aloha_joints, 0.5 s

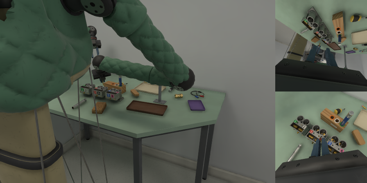R joints 40 28 -81 117 9 -72 47, 599 100 150, 56 31 -77, 61 -78 13, 6. L joints 53 41 -58 80 101 -102 76, 774 252 260, -50 -42 -75, 64 -77 0, 30. Torso joints 930. Base. Camera -571 -628 658, 85 35 -40, 37 -93 -1
[0.920, 0.708, -1.004, 1.403, 1.768, -1.788, 1.333, 0.28, 0.694, 0.483, -1.420, 2.038, 0.166, -1.250, 0.823, 0.06, 0.930, 0.000, 0.000, 0.000]

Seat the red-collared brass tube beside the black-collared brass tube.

[0.920, 0.709, -1.003, 1.405, 1.768, -1.788, 1.333, 0.28, 0.750, 0.490, -1.486, 1.916, 0.188, -0.769, 0.598, 0.04, 0.931, 0.000, 0.000, 0.000]
